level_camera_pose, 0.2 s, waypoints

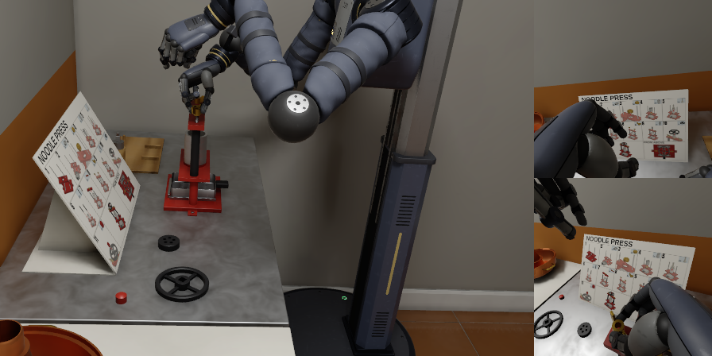R -131 465 1353, 13 76 -64, -98 -2 -22, 6, tips 16 30 124, 16 57 125, 7 45 63, -10 43 56, -22 42 51. L -168 335 1269, -19 91 37, 89 0 46, 18, tips 15 -24 124, 15 -70 125, 6 -43 74, -10 -40 66, -22 -39 59. Base. Camera 738, 4 42 90, 100 -9 0
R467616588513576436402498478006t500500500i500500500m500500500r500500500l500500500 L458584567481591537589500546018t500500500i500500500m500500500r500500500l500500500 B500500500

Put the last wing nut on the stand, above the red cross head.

R468617588514575436402500478000t502514496i502485494 Lt501500500r500500499l500500499
